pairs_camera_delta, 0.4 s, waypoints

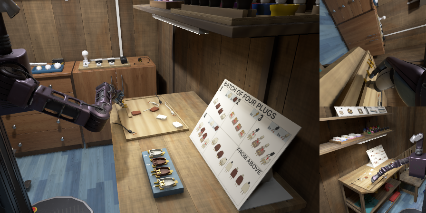R -212 -11 1328, 51 64 57, -24 -53 81, 1, tips 12 29 105, 13 50 105, 6 36 62, -8 34 55, -18 33 50. Base. Camera 587, -2 -91 -42

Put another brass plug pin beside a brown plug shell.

position x=+0 y=+12 z=+7 rotation rx=+0.0 ry=+0.2 rz=+0.2 grip=-1 thumb thumb_x=+0 thumb_y=+0 thumb_z=+0 index index_x=+0 index_y=+0 index_z=+0 middle middle_x=+0 middle_y=+0 middle_z=+0 ring ring_x=+0 ring_y=+0 ring_z=+0 little little_x=+0 little_y=+0 little_z=+0 | base forward=+0 left=+0 turn_left=+0.0
